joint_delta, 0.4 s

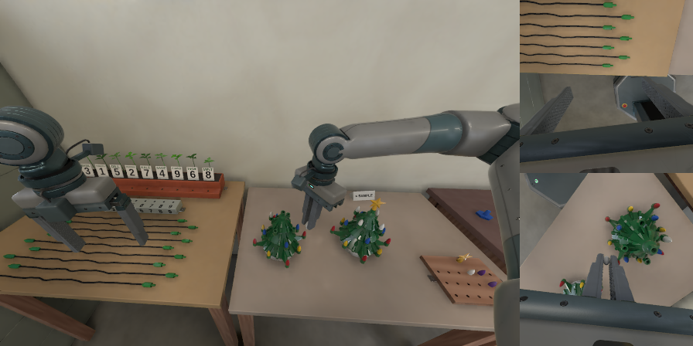R joints 109 46 -102 129 102 -83 -33, 461 -198 950, -1 0 -100, 91 41 -1, 12. L joints 137 59 -123 134 112 -82 66, 416 301 1014, 0 0 -100, 0 -100 0, 128. Torso joints 630. Base. Camera 142 -10 1372, 81 -10 -58, -12 -99 0

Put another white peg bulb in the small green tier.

R477369512428494521411499 L501500501500502500500500 T499 B500500500
